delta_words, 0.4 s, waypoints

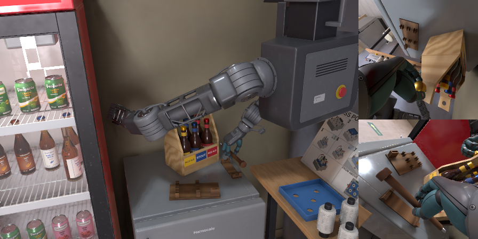R 211 755 1338, -3 98 22, -95 4 -29, 11, tips 15 34 124, 24 59 125, 6 61 125, -10 43 56. L -102 575 1339, 82 0 57, -41 -69 59, 23, tips 15 -26 125, 23 -65 125, 6 -64 125, -10 -43 56. Base. Camera 843, -2 39 92, 100 6 0

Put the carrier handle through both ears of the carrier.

R right 43 up 32 away 58 tipaway 7 ccw 20 tipright 17 close 11t501513496i499494497m500494497r500500500 L right 0 close 14t501479494i498511496m501509496r500501501 B500500500
